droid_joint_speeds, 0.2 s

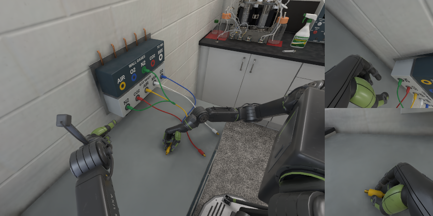R joints 32 22 -48 101 46 -50 51, 468 59 14, -17 69 -70, 97 24 1, 2, tips 17 35 123, 16 60 124, 7 45 63, -10 42 56, -22 41 51. L joints 119 68 -116 99 -69 35 -79, 576 252 283, 32 -91 -26, -68 -42 60, 17, tips 15 -24 124, 15 -69 125, 7 -43 74, -10 -40 66, -21 -39 59. Torso joints 417. Base. Camera 191 441 694, 47 -59 -66, -80 -59 -4

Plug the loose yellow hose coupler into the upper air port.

[0.00, 0.00, 0.00, 0.01, 0.00, -0.01, 0.01, 1.00, -0.005, -0.043, 0.022, -0.009, 0.043, 0.025, 0.000, 0.000, 0.000, 0.001, 0.005, -0.005, 0.000, 0.000, 0.000, 0.00, 0.00, 0.00, 0.00, 0.00, 0.00, 0.00, 0.83, 0.000, 0.000, 0.000, 0.000, 0.000, 0.000, 0.000, 0.000, 0.000, 0.000, 0.000, 0.000, 0.000, 0.000, 0.000, 0.000, 0.000, 0.000, 0.00]
